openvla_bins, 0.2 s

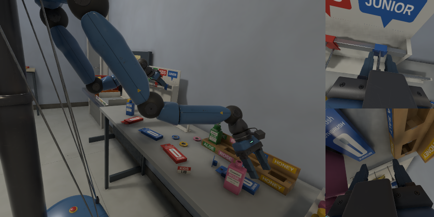R 355 228 597, 38 91 -18, 86 -28 42, 62. L 1 -180 1197, 61 48 63, 58 29 -77, 30. Base. Camera 421, 10 -95 -28

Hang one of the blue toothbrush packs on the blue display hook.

129 129 127 126 126 128 168 125 118 122 128 128 128 81 128 128 128
